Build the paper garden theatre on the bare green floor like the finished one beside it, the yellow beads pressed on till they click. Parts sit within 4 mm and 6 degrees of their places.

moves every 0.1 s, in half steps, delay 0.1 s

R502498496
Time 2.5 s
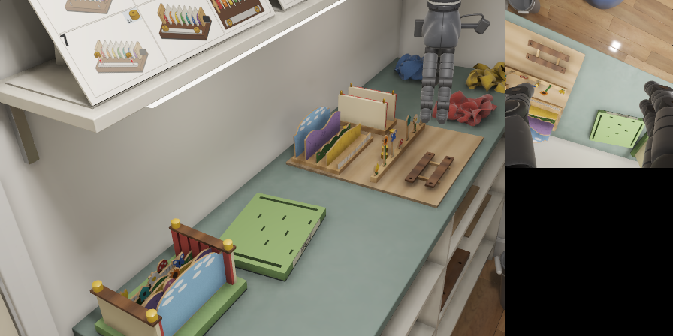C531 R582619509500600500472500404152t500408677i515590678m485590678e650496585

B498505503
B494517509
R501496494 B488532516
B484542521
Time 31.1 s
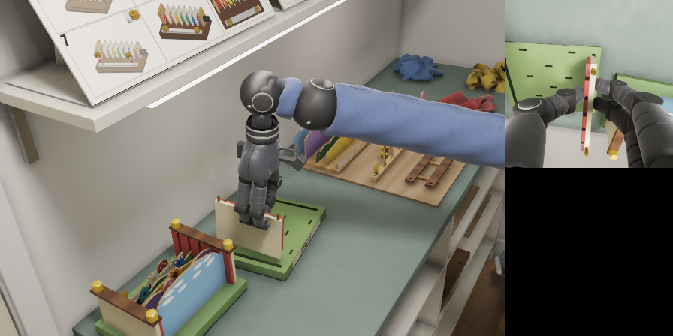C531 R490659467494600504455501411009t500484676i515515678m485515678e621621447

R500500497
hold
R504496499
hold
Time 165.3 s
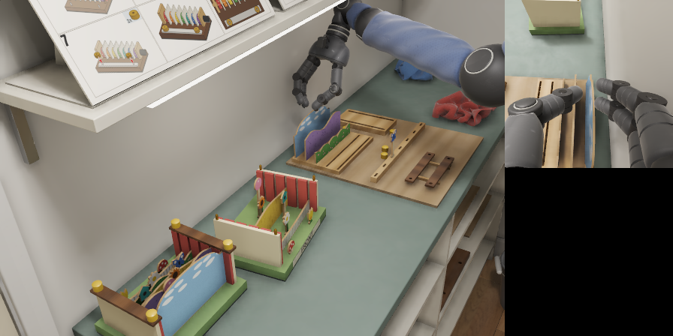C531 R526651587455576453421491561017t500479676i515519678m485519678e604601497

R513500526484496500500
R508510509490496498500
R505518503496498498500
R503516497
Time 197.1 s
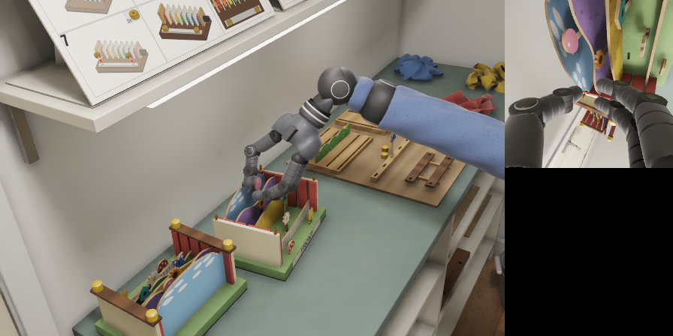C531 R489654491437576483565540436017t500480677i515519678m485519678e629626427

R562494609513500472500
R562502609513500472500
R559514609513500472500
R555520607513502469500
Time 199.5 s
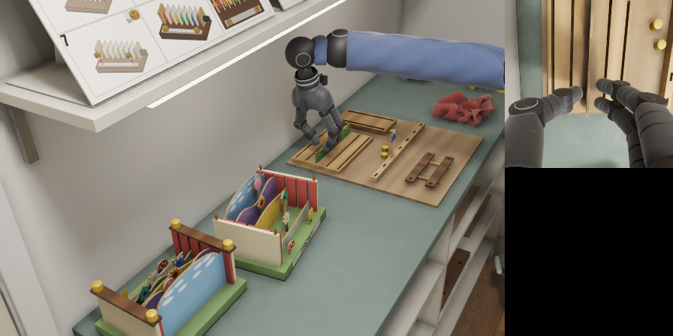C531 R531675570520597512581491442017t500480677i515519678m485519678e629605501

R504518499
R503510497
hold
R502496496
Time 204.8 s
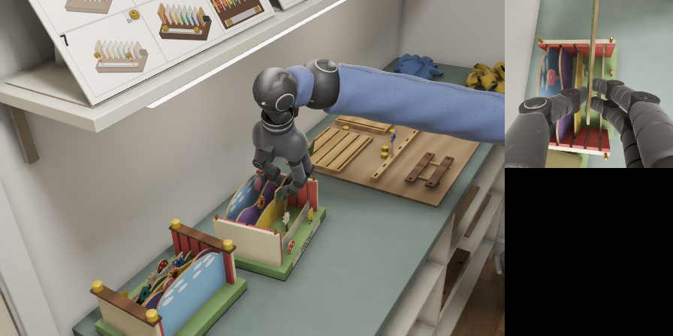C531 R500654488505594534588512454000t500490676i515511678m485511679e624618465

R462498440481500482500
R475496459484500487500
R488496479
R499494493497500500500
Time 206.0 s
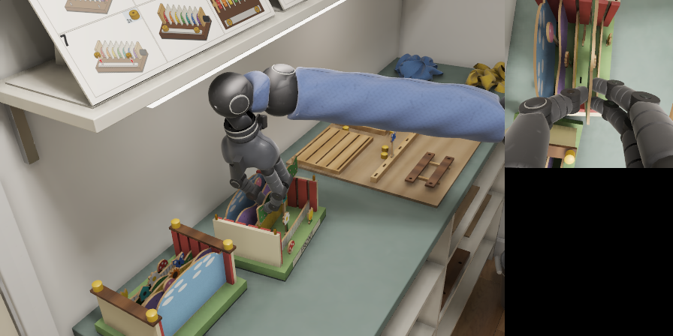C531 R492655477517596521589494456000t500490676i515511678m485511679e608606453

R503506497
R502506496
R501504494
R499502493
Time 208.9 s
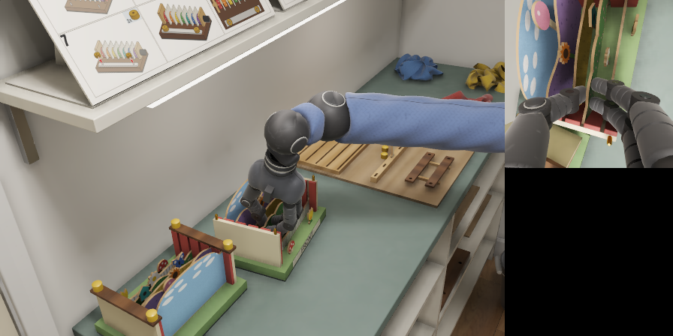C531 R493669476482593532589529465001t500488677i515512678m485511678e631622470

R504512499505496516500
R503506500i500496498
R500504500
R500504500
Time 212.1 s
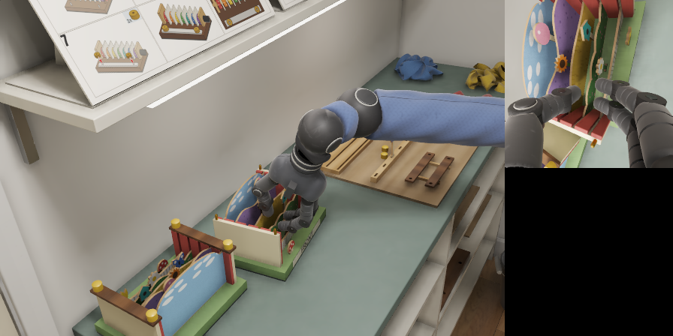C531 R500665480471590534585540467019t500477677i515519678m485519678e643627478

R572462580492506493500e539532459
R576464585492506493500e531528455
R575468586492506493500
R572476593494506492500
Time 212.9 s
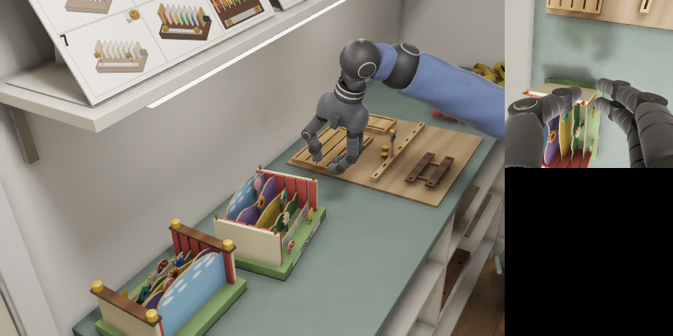C531 R530655516480595523586528457019t500478677i515519678m485520678e652637458

R572500596492506491500
R574502595492506491500
R571500594492506491500
R570500597492504491500
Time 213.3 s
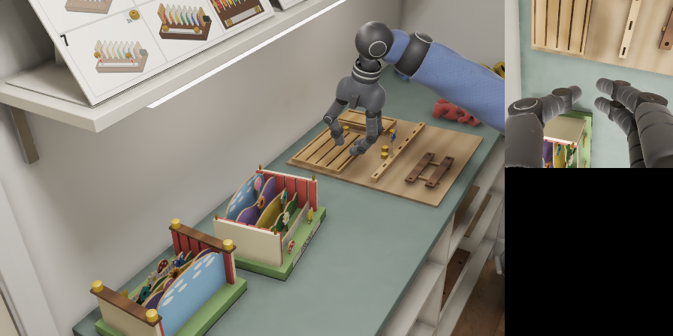C531 R545656535486598516585520452019t500478677i515519678m485520678e649636455

R570502593492504491500
R563500585494504492500
R555498571495504494500
R541498554496504495500
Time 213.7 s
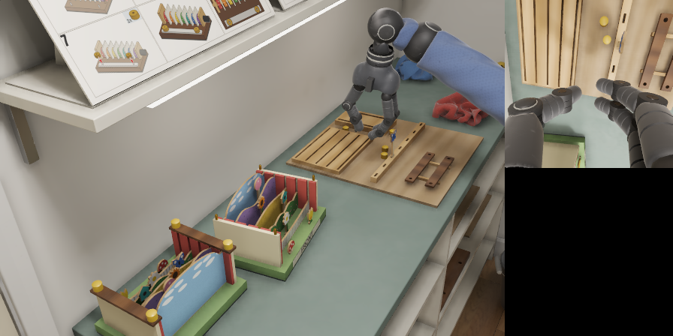C531 R561658557492599510585512448019t500478677i515519678m485520678e644632462

R529496536497502497500
R514496517
R505496503
R503496497
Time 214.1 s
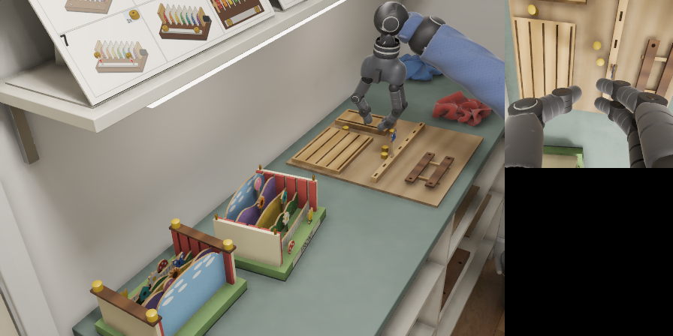C531 R565658563494600507584509447019t500478677i515519678m485520678e643631465

hold
hold
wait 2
R502498499
hold
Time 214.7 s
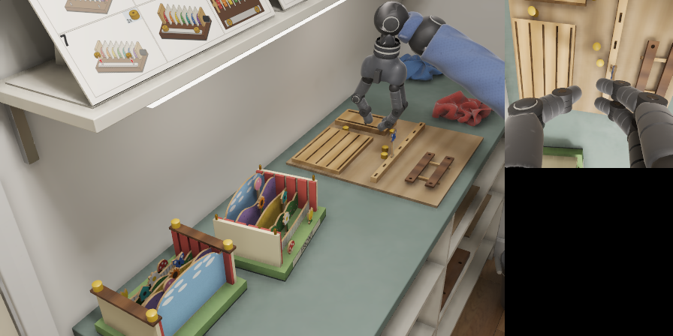C531 R566658563494600508584509447019t500478677i515519678m485520678e644631465

R503496500
hold
hold
B502504500
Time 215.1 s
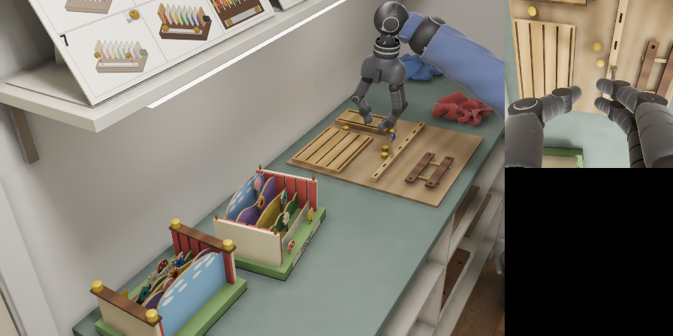C531 R566658564494600508584509447019t500478677i515519678m485520678e644631465

B508513500
B517526500
B525538500
R497492487502500499500 B528544500
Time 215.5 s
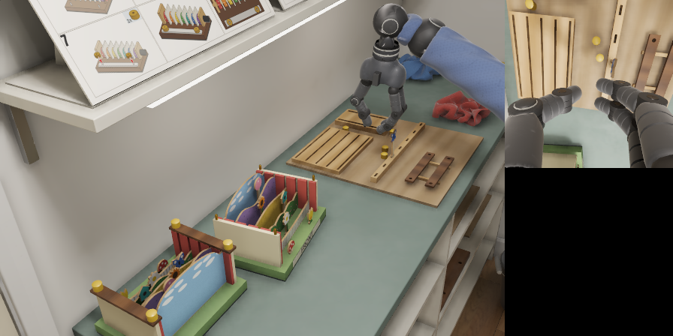C531 R563658556494600507584509447019t500478677i515519678m485520678e639631454

B529545500
B526541500
B520532500
B511517500
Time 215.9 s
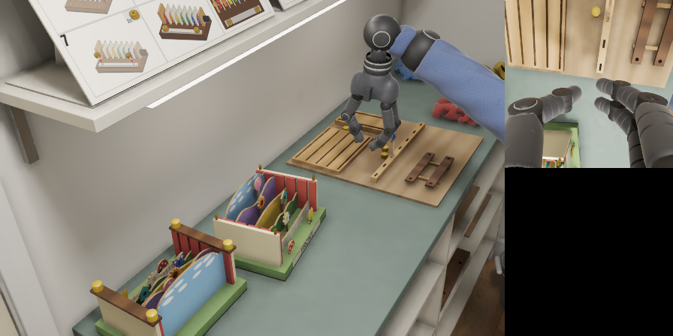C531 R555657537495600508584509447019t500478677i515519678m485520678e634631440

R506500508
hold
hold
hold
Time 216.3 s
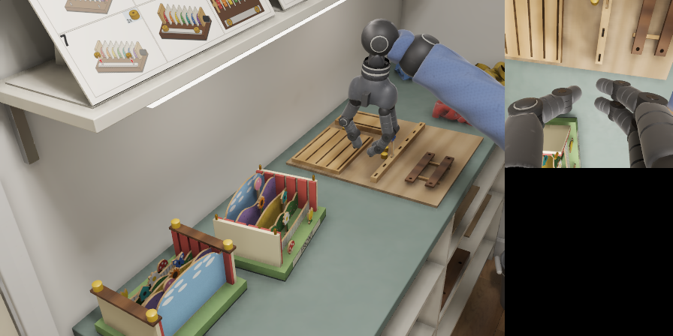C531 R554659534494600508584509447019t500478677i515519678m485520678e632631436

hold
hold
hold
hold
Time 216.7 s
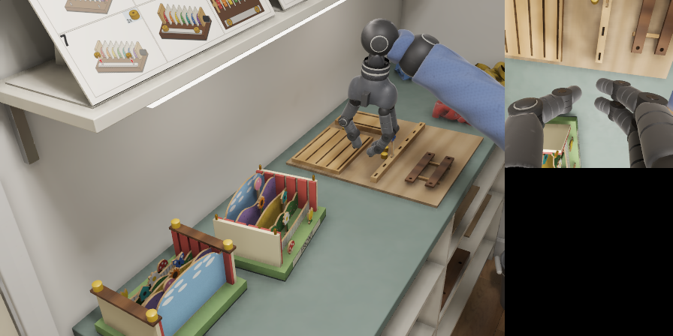C531 R553658533495600508584509447019t500478677i515519678m485520678e632631435

hold
hold
R510494510
R522494524500502500500
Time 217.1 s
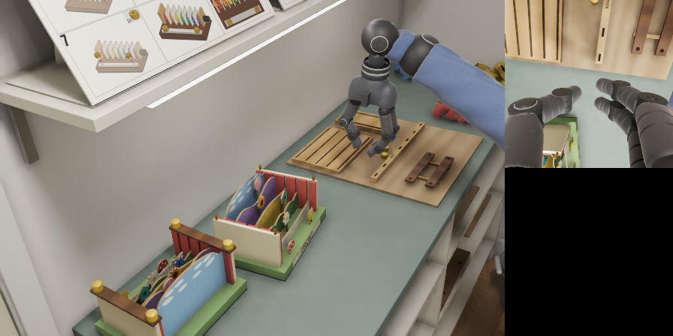C531 R554658534494600508584509447019t500478677i515519678m485520678e632631435

R536494545
R549494561500502500500
R560492578499504498500
R565494584
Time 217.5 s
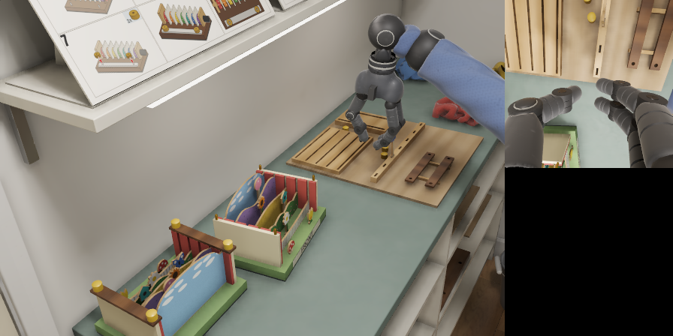C531 R560658542495600508584509446019t500478677i515519678m485520678e633630440

R562496581497504497500
R559498570496504495500
R546498551492504491500
R535500534488502489500e508478558
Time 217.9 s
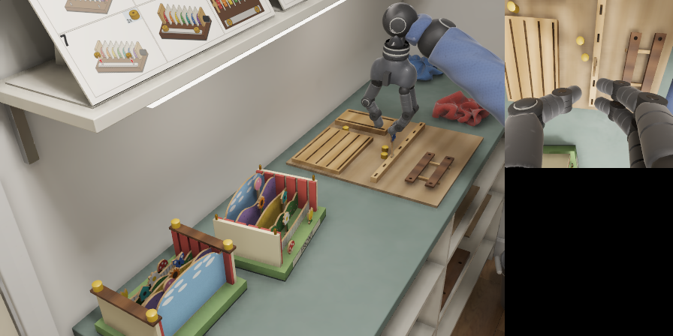C531 R574658560498600504582504443019t500478677i515519678m485520678e634626453

R520512515490502490500e513488541
R512520506
R506516498499500498500
hold
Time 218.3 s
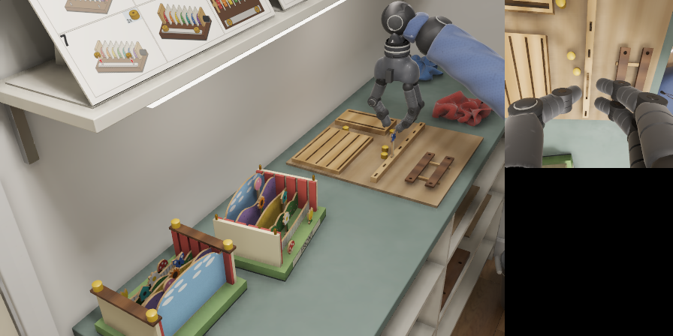C531 R577661564503600498581496442019t500478677i515519678m485520678e635625458

hold
R500506497
R500516497
R500522497
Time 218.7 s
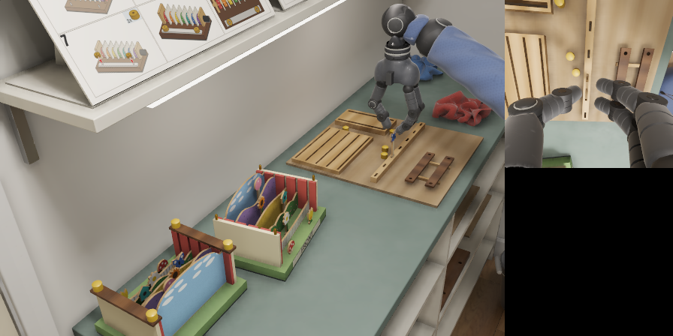C531 R577663563503600498582496442019t500478677i515519678m485520678e636625458

R502522499
R503522497502500499500
R503518497
hold
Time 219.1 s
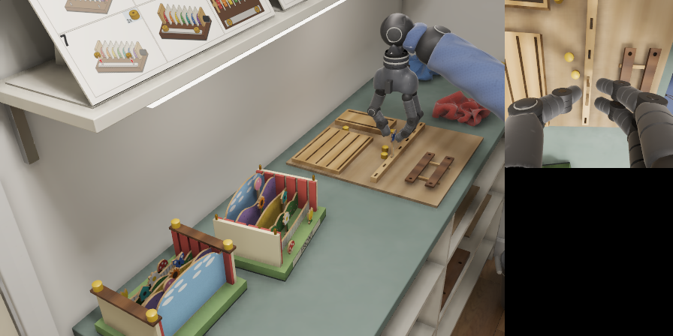C531 R577668563504600498582496442019t500478677i515519678m485520678e639626458

R502500499
hold
R503496497t500506499i500496500m500495500
hold
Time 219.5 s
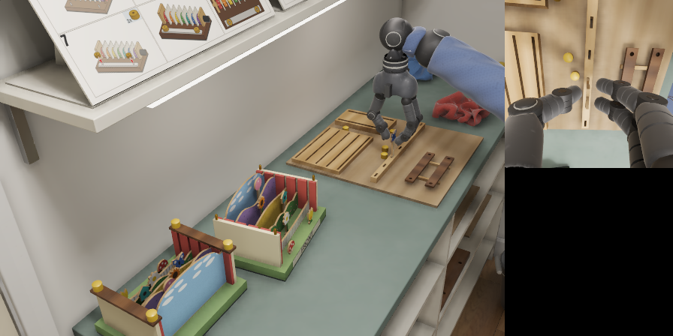C531 R577669563504600498582496442019t500478677i515519678m485520678e640627459

Rt500506500i500496500m500495500
Rt500505500i500496500m500495500
Rt500504500i500496500m500495500
Rt500505500i500496500m500495500
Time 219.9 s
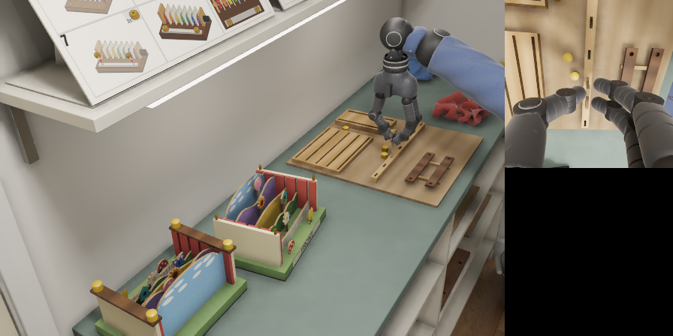C531 R577669563504600498582496442006t500485677i515515678m485514678e640627458

Rt500505500i500495500m500495500
Rt500499500i500495500m500495500
Rt500502499i500499499m500498499
Rt500506497i500497498m500496498
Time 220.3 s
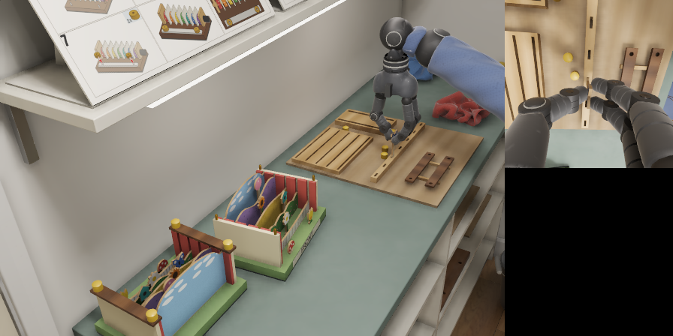C531 R577669563504600498582496442001t500487677i515511679m485510679e639627458

Rt500511495i500496497m500494496
Ri500494498
Rt500510496i500493498m500493497
hold
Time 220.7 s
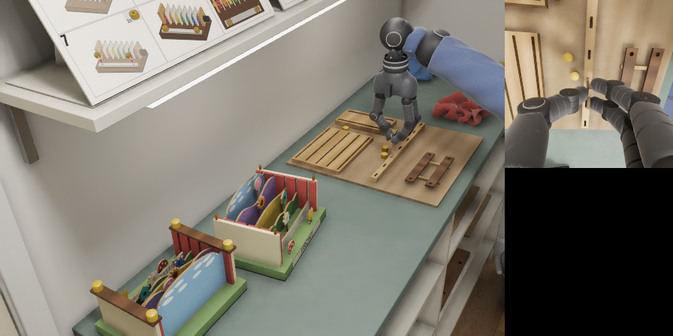C531 R577669563504600498582496442000t500489676i515511677m485510678e640627458

hold
R502482499
R502468499
R499456496501500502500
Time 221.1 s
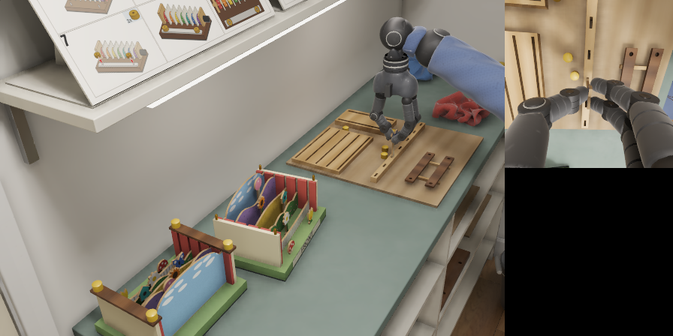C531 R577668563504600498582496442000t500489676i515511678m485510678e639627458

R496454488504500505500
R485458471511498514500
R470466450520498525500
R452466428524496530500
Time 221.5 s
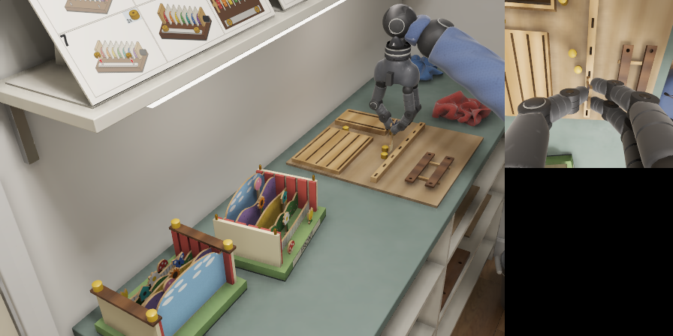C531 R574659560497600504582505443000t500489676i515511678m485510678e636629449

R443462413521496529500e503530411
R435458406517496525500e495520420
R430458407513496520500
R427460410512494518500
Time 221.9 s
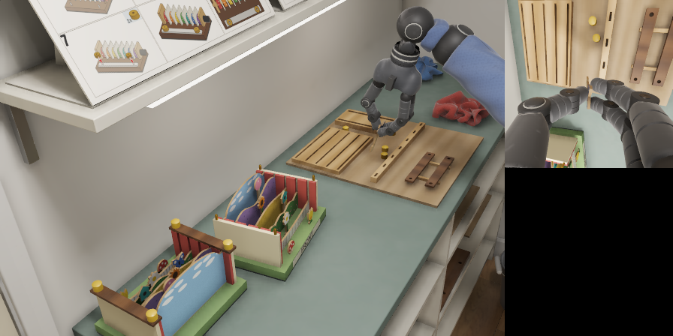C531 R563653545480596517581526447000t500489676i515511678m485510678e636634434

R425466409511494517500
R422470409511496517500
R422474409511496514500
R420474410510496512500
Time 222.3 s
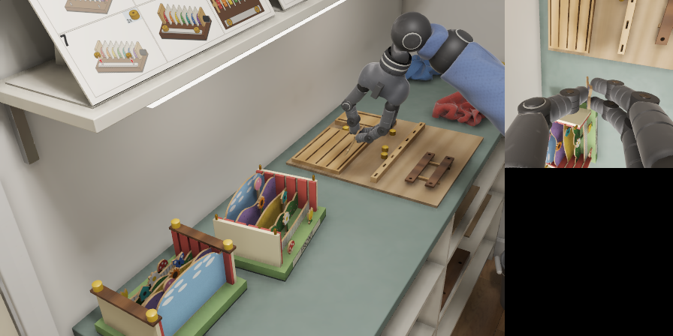C531 R547646526468591525578540453000t500489676i515511678m485510678e641638425

R419478409509494511500
R416484408508494509500
R418492407505494506500
R419504409504496505500
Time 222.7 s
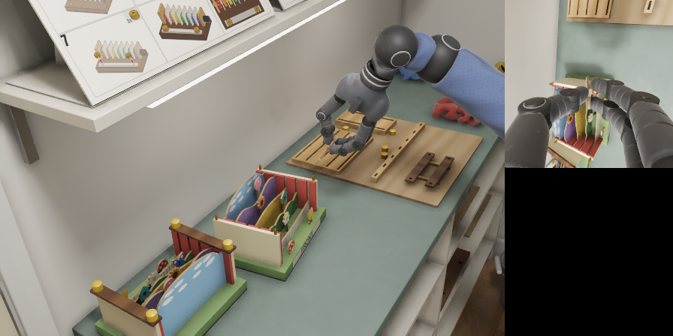C531 R529642508462587531577549458000t500489676i515511678m485510678e651640433

R420516413501496502500
R422530429492496491500
R425536445484496480500
R428538455477496472500
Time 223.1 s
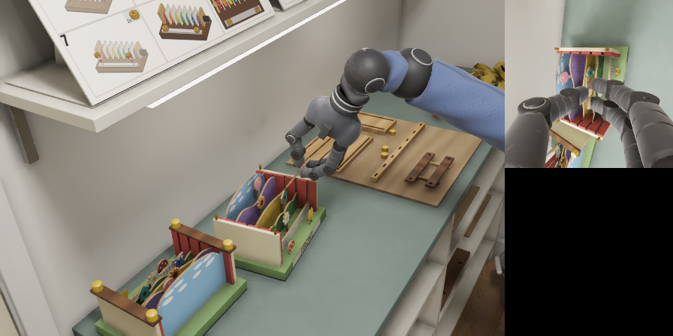C531 R512645491462587531579548461000t500489676i515511678m485510678e648637442

R439534469477498468500
R448530480475498466500
R453530486474498464500
R456532489475498466500
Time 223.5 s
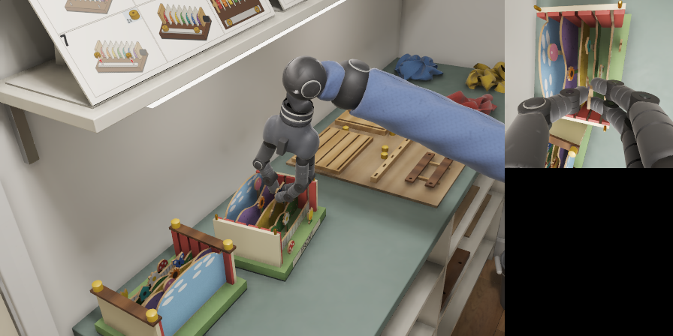C531 R497655483486598512588518456000t500489676i515511678m485510678e615622429

R465532492480500472500
R483530495489500483500
R496520498497500493500
R502508496499500498500
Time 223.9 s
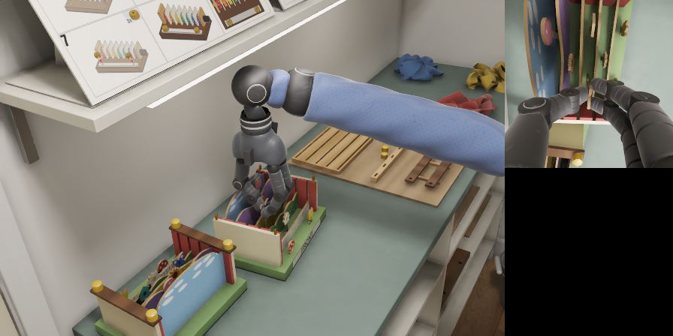C531 R491662482503600499589497455000t500489676i515511678m485510678e604613432

Rt500509496i500492496
hold
hold
R500498503502496499500
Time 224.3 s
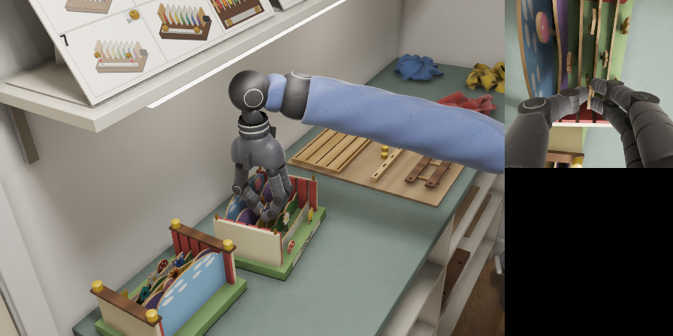C531 R491664481504600499589496455000t500489676i515511677m485510678e604612432

R501498504500494497500
R501500504500496497500
R502502499
R503502497
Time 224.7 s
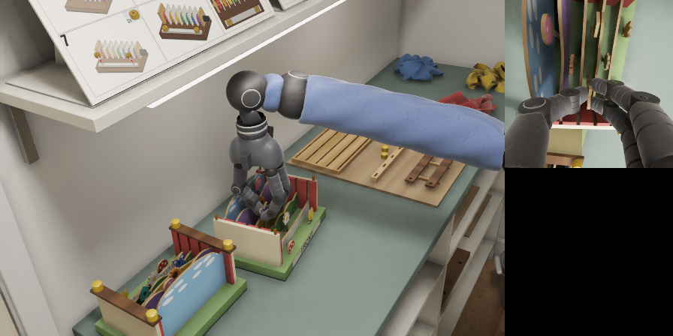C531 R491664482506600499590494458000t500489676i515511677m485510678e603611434

R503502497
R503502497
R503502497
R503502497
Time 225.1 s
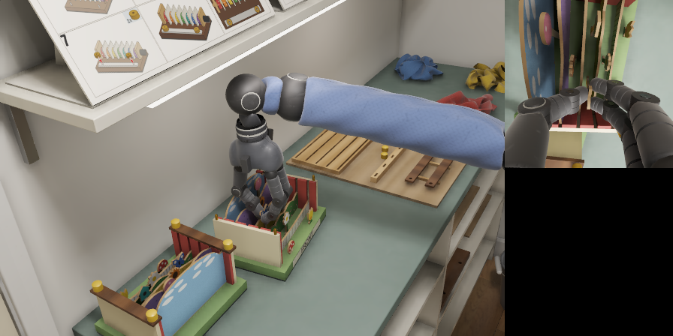C531 R491666482506600499590494458000t500489676i515511677m485510678e603611435

hold
hold
R502494499
R503490497
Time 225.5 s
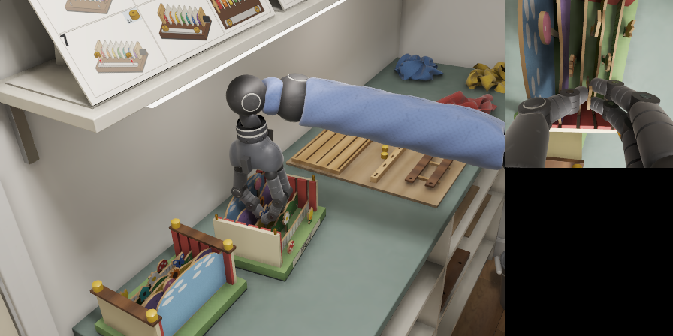C531 R491666482506600499590494458000t500489676i515511677m485510678e603611435

R503490497498498501500
R505492496
R503492497500500503500
R503494497
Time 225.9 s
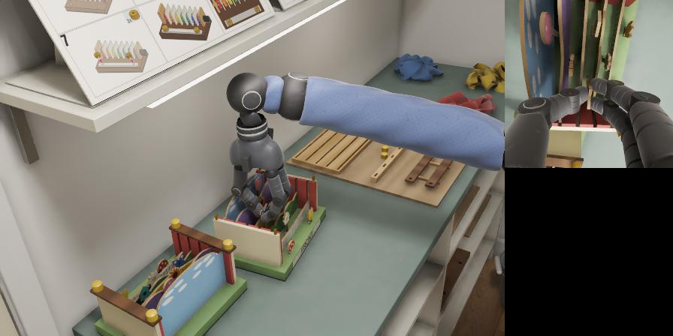C531 R491665482505600498591495458000t500489676i515511677m485510678e603611434

R504498499i500493497m500492497
hold
R502500499
R502502499
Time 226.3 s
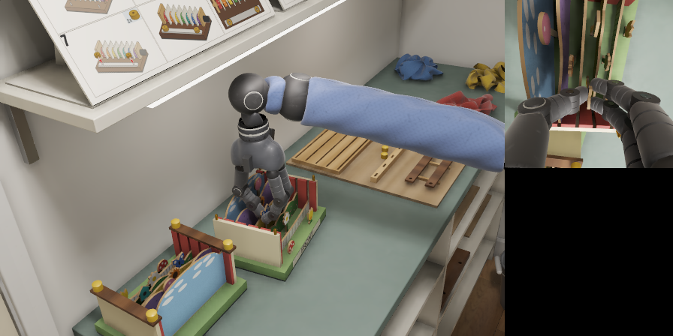C531 R491666482505600499591495458000t500489676i515511677m485510678e604611434

R502504499
R503504497
hold
R503504497
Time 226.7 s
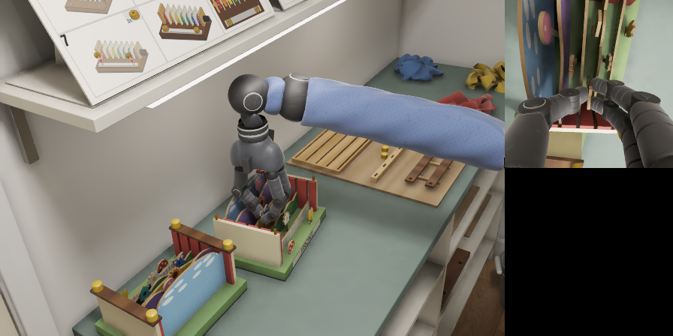C531 R491666482504600499591495458000t500489676i515511677m485510678e604611435

hold
hold
R505498496
R505492496
R503490497
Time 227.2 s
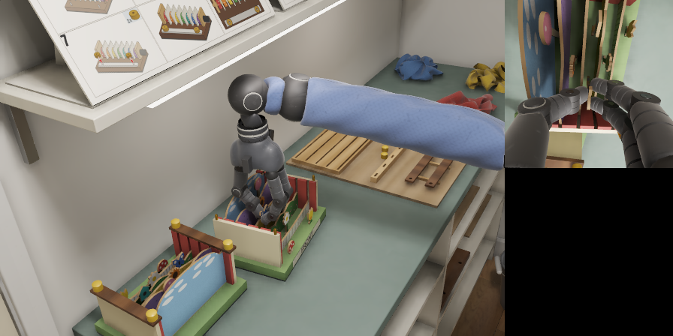C531 R491666482505600499591495458000t500489676i515511677m485510678e604611435

R503490497
hold
hold
R504496499
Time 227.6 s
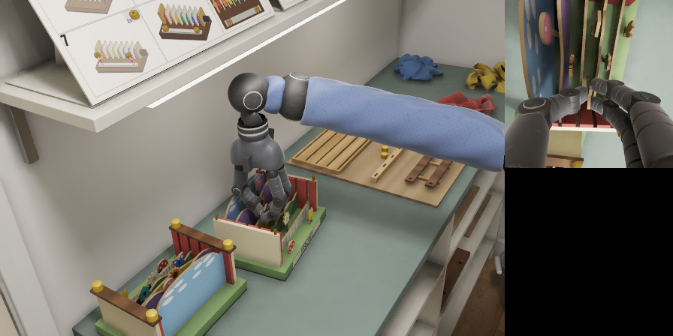C531 R491665482505600499591495458000t500489676i515511677m485510678e604611434

R503498500
R502502499
R502502499
R503504497
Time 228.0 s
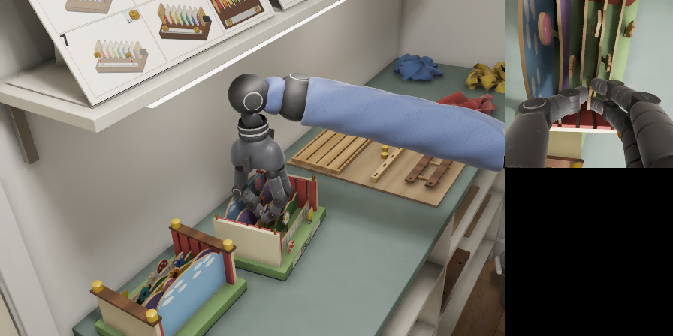C531 R491666482505600499591495458000t500489676i515511677m485510678e604611434

R503506497
hold
hold
R503498497
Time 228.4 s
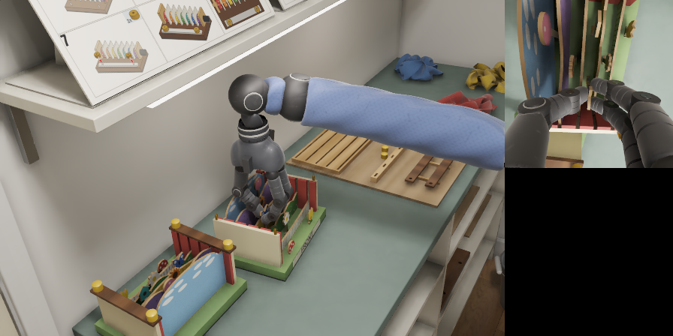C531 R491666482504600499591495458000t500489676i515511677m485510678e604611435

R503492497
R502490496500500503500
R503490495
hold
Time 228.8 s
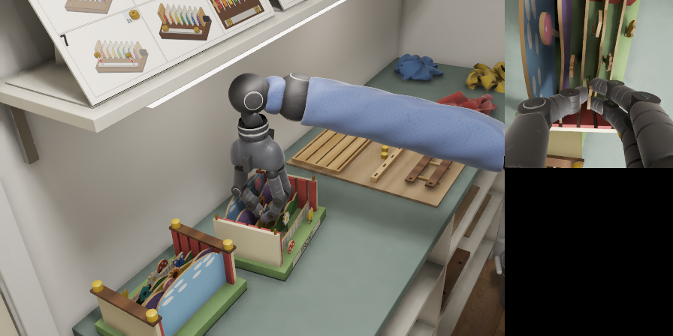C531 R491666482503600498591496458000t500489676i515511677m485510678e604612433

hold
hold
R502500499
R502502499t500508497i500494498
